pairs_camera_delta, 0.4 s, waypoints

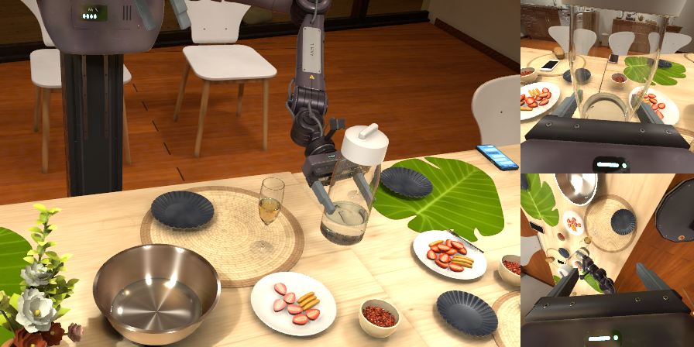R -177 -285 1094, 30 83 47, -68 -16 72, 107. L 188 61 1212, 39 78 -48, -87 16 -46, 94. Camera 813, 13 -83 -54

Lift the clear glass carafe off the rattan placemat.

R: position x=+6 y=+15 z=+3 rotation rx=+6.5 ry=+15.0 rz=+19.7 | L: position x=-125 y=-87 z=+32 rotation rx=-2.6 ry=+14.1 rz=+8.8 grip=-14
